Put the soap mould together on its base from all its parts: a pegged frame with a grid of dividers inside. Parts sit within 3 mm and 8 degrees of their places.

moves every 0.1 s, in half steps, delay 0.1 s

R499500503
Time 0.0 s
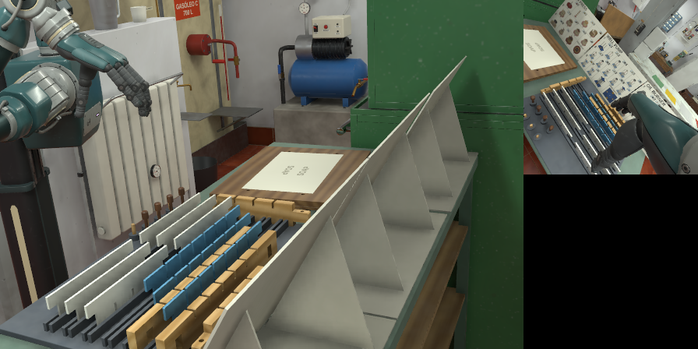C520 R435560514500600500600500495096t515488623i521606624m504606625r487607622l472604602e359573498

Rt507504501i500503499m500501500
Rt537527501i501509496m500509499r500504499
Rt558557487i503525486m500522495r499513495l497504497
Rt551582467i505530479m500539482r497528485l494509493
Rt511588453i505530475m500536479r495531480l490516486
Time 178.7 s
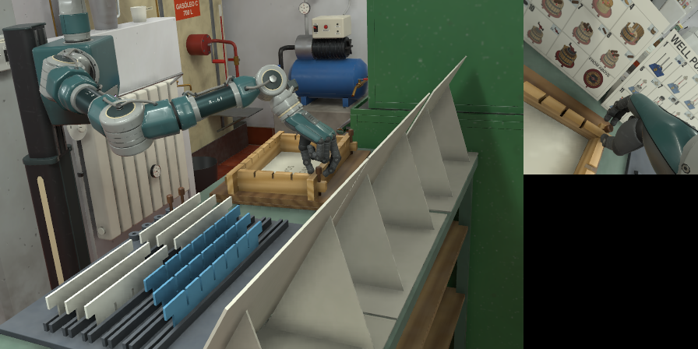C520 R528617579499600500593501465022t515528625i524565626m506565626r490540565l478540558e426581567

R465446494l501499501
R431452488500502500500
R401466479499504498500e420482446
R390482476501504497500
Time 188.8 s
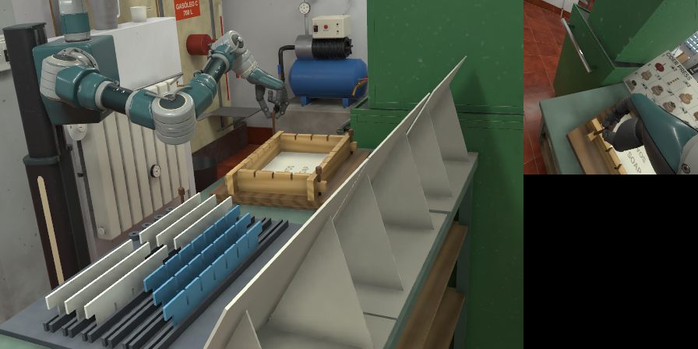C520 R504606671501600501599498516004t515536624i524552625m507558626r490543556l478542551e447585594

R499506503
R499504503500500500500
R499506503
R499508503
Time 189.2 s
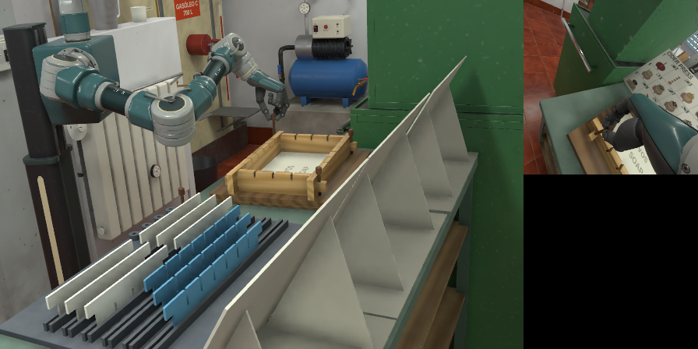C520 R504608671501600502599498516004t515536624i524552625m507558626r490543556l478542551e447586594

R499510503
R499510503
R499510503t500510497i499500500m499490495
R499510503
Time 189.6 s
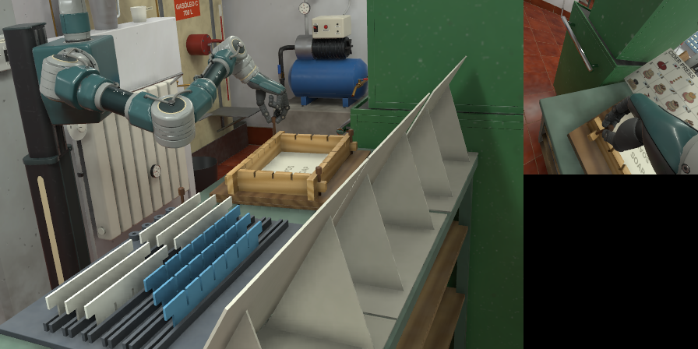C520 R504610671501600501599498516004t515536624i524552625m507558626r490543556l478542551e446587594

R499510503
R496510501
R498510501
R499510503
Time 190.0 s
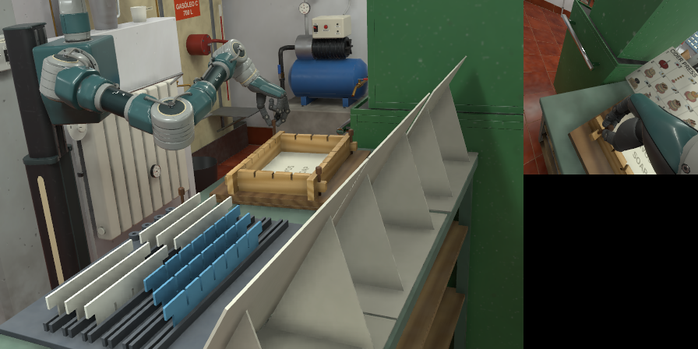C520 R504612671501600501599499516004t515536624i523553625m506558626r490543556l478542551e446588594

R499510503
R499510503
R499510503
R499510503
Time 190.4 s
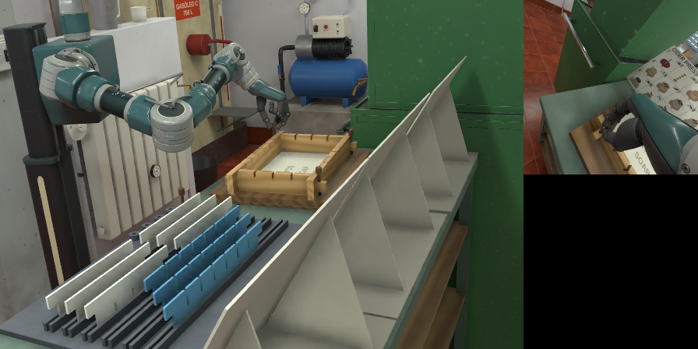C520 R504614671501600502599498516004t515536624i523553625m506558626r490543556l478542551e445589593

R499510503
R499510503
R498508501
hold
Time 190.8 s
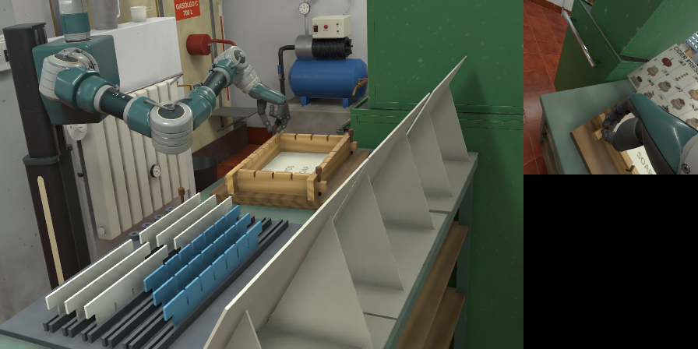C520 R504616671501600502599499516004t515536624i523553625m506558626r490543556l478542551e445590593

R499502503
hold
hold
Rt499507498m500493497
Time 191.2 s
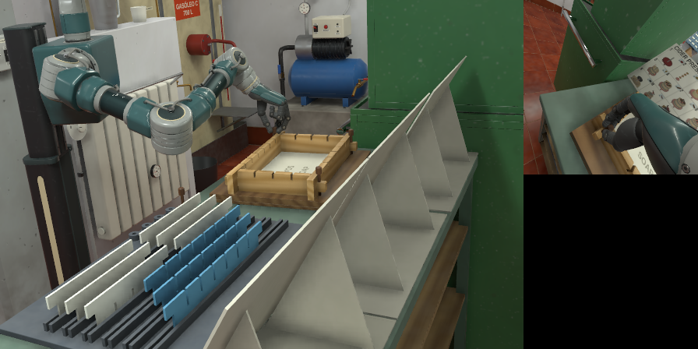C520 R504617671501600502599498516004t515536624i523553625m506558626r490543556l478542551e445591593

Rt500502499m500498499
Rt500499500i500501500m500501500
Rt500499500i500502500m500501500
Rt500498500i500503500m500502500
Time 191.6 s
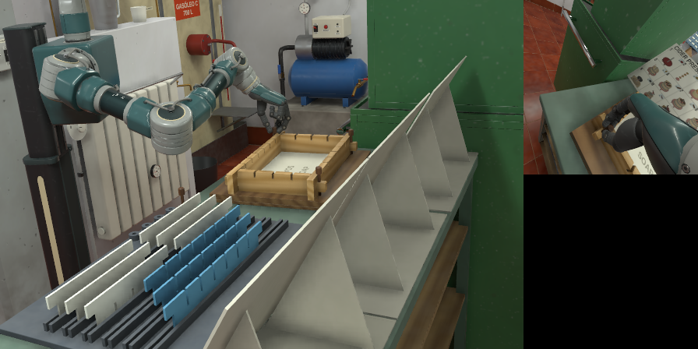C520 R504617671501600502599498516007t515535624i523553625m506559626r490543556l478542551e445590593

Rt500498500i500503500m500502500
Rt500494500i500507500m500505500r500499501l500499501
Rt500493500i500510500m500506499r500499502
Rt500496500m500504499r500498506l501498505
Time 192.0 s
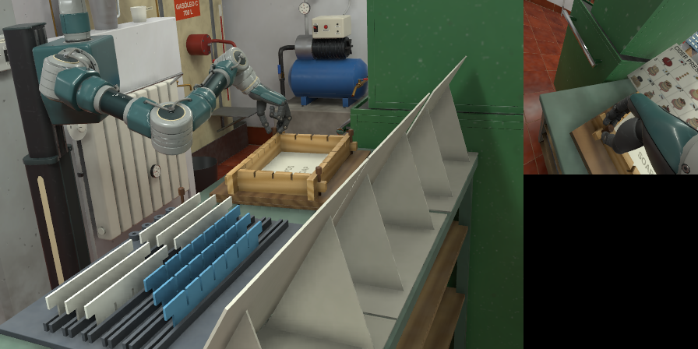C520 R504617671501600502599498516015t515531624i523559625m506563626r490543556l478541551e445591593

Rr500499504l501499503
Rr500498507l500499503
Rl500499504
R496494501r500499504
